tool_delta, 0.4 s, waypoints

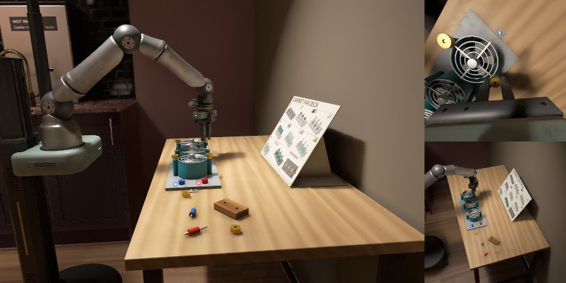R -35 280 1277, 0 100 0, 62 0 78, 23. Camera 374, 0 23 97, 100 2 0

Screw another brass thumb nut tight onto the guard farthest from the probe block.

R500501500500500601477
